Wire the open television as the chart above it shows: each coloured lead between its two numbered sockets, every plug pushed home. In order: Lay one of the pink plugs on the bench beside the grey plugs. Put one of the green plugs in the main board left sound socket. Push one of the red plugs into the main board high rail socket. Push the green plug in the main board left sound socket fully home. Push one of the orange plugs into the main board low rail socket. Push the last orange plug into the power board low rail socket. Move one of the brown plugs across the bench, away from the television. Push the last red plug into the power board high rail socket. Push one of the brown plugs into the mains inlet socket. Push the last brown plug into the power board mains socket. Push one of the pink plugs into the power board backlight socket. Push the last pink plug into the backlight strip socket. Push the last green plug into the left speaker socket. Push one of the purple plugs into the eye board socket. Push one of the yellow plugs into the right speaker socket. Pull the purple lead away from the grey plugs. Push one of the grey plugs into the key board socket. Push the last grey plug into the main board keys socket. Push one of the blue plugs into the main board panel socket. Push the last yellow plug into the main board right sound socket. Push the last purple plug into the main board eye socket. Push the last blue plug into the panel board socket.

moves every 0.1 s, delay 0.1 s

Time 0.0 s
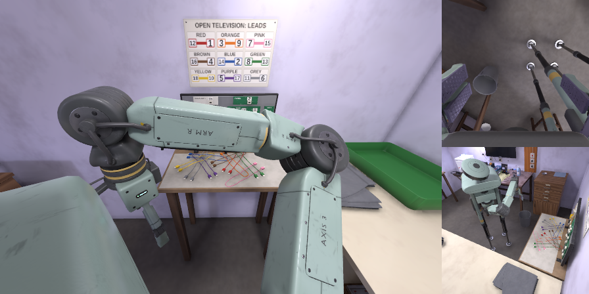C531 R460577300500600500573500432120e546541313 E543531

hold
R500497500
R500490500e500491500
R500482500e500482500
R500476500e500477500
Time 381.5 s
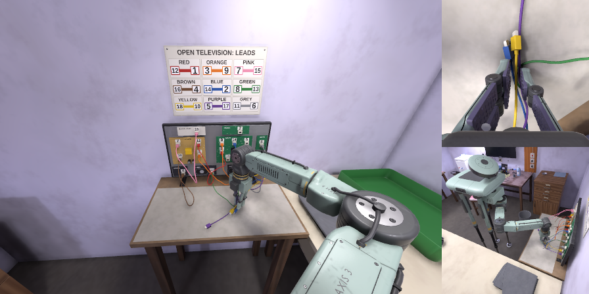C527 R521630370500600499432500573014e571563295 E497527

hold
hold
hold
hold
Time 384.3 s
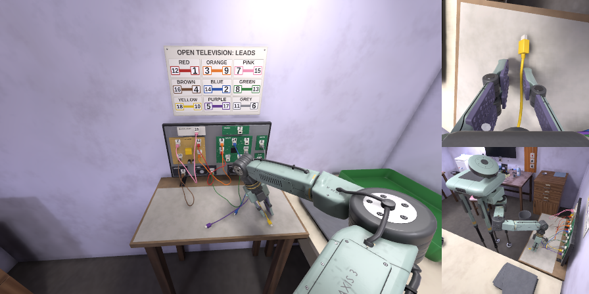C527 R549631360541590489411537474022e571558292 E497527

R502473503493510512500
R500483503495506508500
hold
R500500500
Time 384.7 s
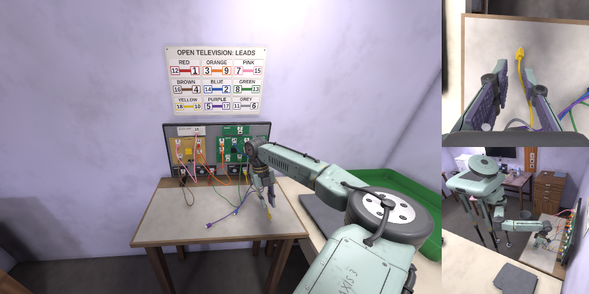C527 R549620361524594476404520483022e571559293 E497527

Re499496499
hold
hold
hold
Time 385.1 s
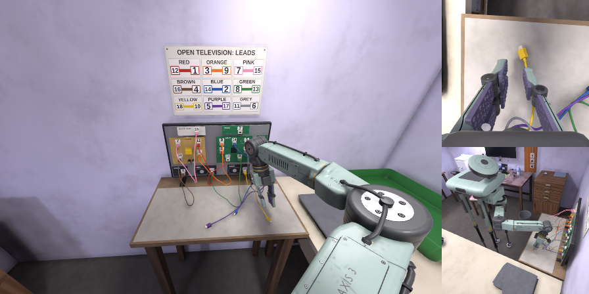C527 R549620361524594476404520483022e570558293 E497527

hold
hold
hold
hold
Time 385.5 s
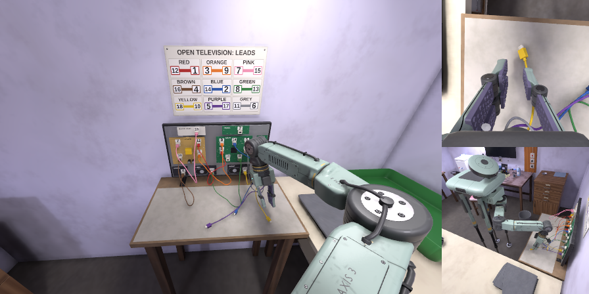C527 R549620361524594476404520483022e570558293 E497527

hold
hold
hold
hold
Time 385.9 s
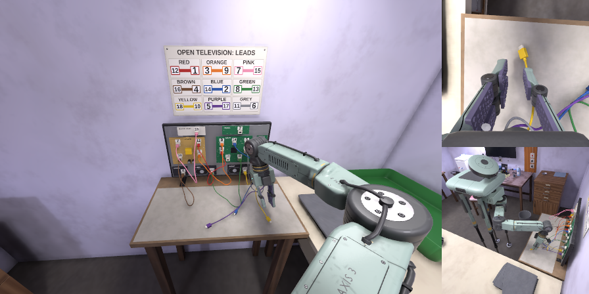C527 R549620361524594476404520483022e570558293 E497527

hold
hold
R500503493500501503506
R500506485499501507500
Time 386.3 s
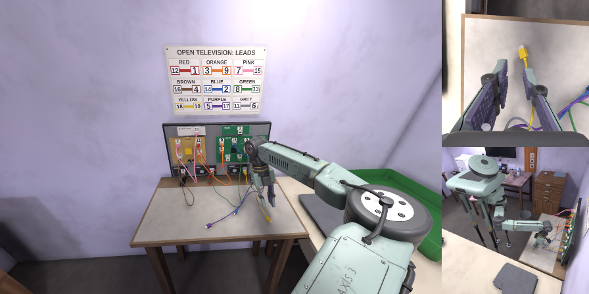C527 R549620361524594476404520483022e570558293 E497527

R501511481497500511500
R502515483495500513500
R502517490494500512500
R503514497495499509500e503512501
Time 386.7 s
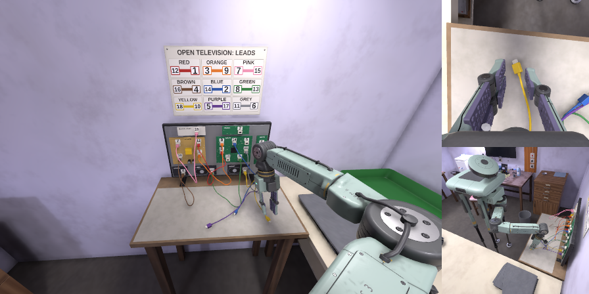C527 R550625355511595472402506483028e576563288 E497527

R502509500497499505500
hold
hold
hold
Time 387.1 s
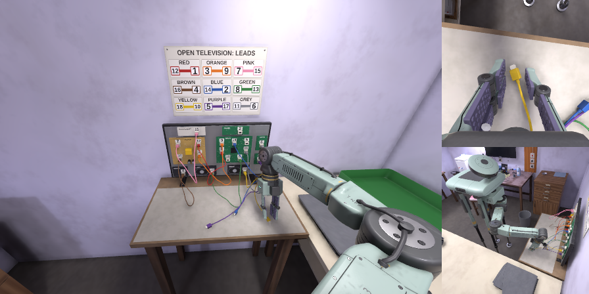C527 R550629354503595468402497482028e577567288 E497527

hold
R500505501510501500500
R500510502519501501500
R501511502518501501500
R499509502511501501500
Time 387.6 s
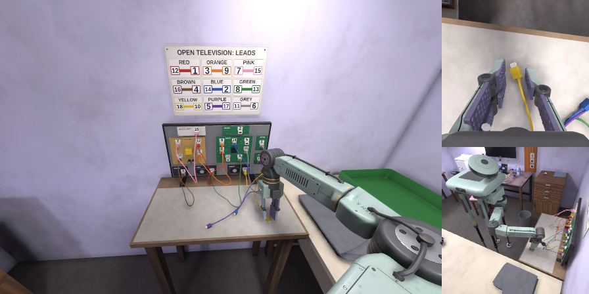C527 R550631354502598481402499482028e580568281 E497527

R495506501506501501500e504501490
R493502498
R490500497500502500500
R488500498
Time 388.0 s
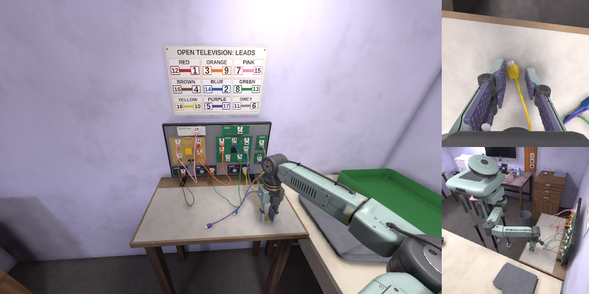C527 R549633354501600491401500484028e582569276 E497527

R488500498500502500500
R491499498499501500496
R497497499492499501500
R503494500485498503500
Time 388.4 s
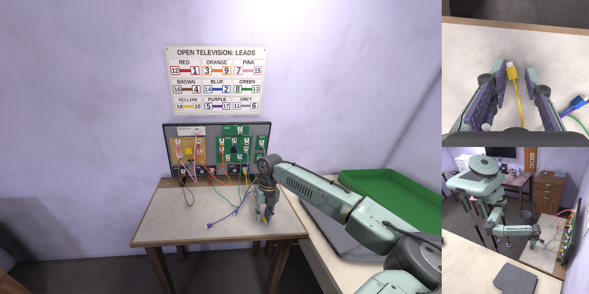C527 R544633354501600491401500486027e582569278 E497527

R505492501479497503500e483498534
R503492501478497502500e479497538
R501494501485498501500
R500498500494499500500
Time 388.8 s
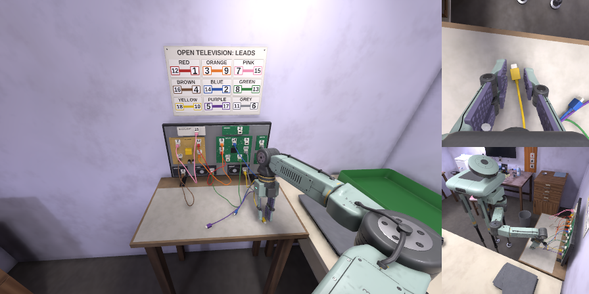C527 R545630354498594465402492484024e576568290 E497527

hold
R500500500
hold
R500500500500499499497
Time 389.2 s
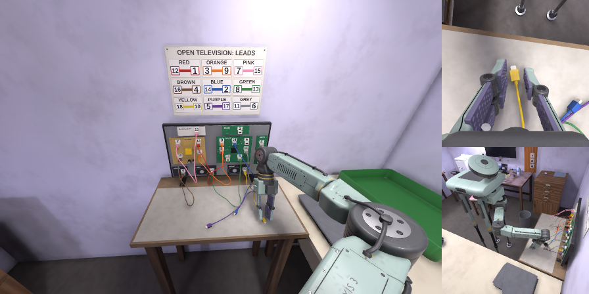C527 R545630354499592460402491483024e574568293 E497527

R499500501498494496500
R498501502496489493500
R498506503496490494500
R499509502498495496500
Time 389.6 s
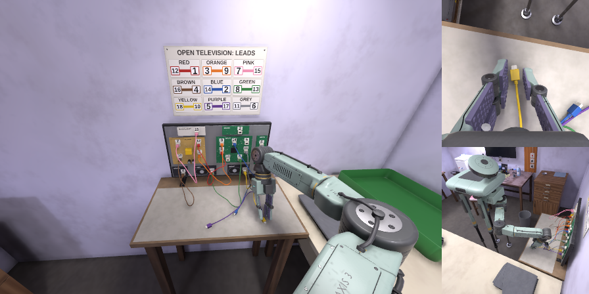C527 R545630354507590458403496476021e572568296 E497527

R501507500
hold
hold
R500500500500500500479
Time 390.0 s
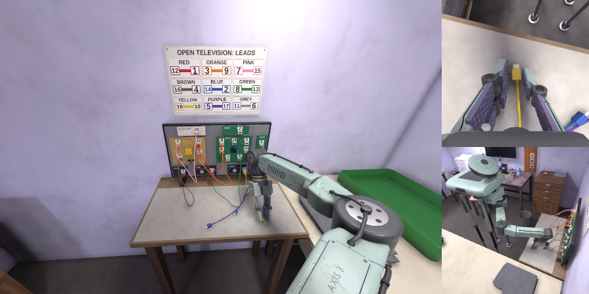C527 R545632355512589456404499472021e571569298 E497527

hold
hold
hold
hold
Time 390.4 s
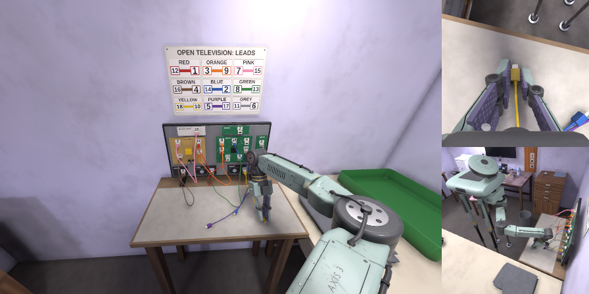C527 R545632355512589456404499471014e571569298 E497527

hold
R500499500
R501494497
R502489493
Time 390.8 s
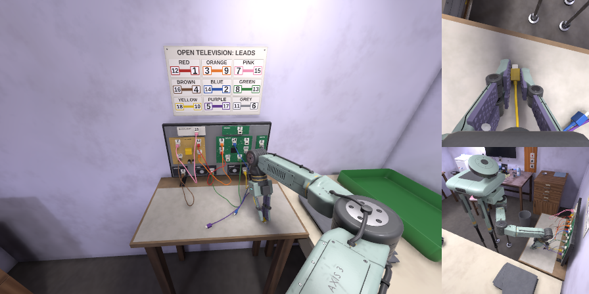C527 R545632355512589456404499471013e571569298 E497527

R503486491e504490491
R502487492e503490492
R501491495e502493494
hold
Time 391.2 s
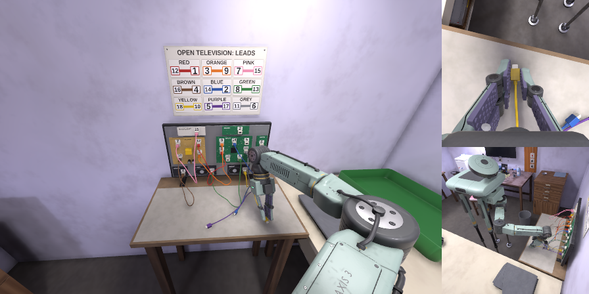C527 R546627351512589457404499471013e572565294 E497527

hold
hold
R499497497504504501500
R499493494509510502500
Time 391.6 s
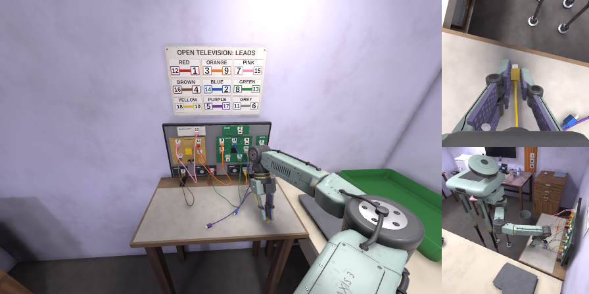C527 R546626351511590457404499472013e572565294 E497527

R497488489515519502500
R494484488518527501500e519487455
R489481491515534500500e512483462
R485480495509538500500e505483475
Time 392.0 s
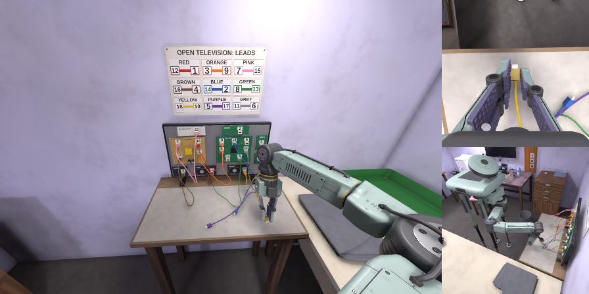C527 R544621347500597476400501502013e579561280 E497527

R482480500503542500500e499483488
R480480503500543500500e495482495
R479481505499543501500e498494499
R480481506498543502500e500498498
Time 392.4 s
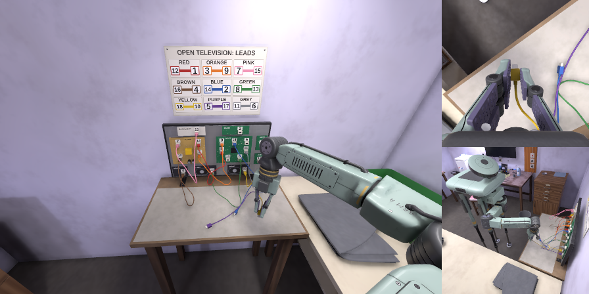C527 R536612347489598485419500559013e579554273 E497527

R481482507498543503500e502505499
R482484509497543504500e502504498
R484487512497542507500e503506498
R486488515498542509500e505509495
